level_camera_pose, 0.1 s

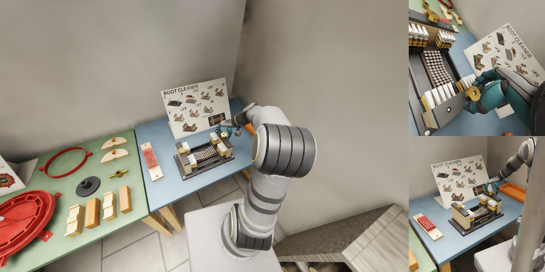R 102 519 485, 0 100 -1, -75 0 66, 39, tips 12 13 104, 20 65 106, 6 65 105. Base. Camera 658, 0 74 68, 100 0 0
R525630371500600499425500566039t500500500i500500500m500500500 B500500500

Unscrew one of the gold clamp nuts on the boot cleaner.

R526630371499600499471500596039
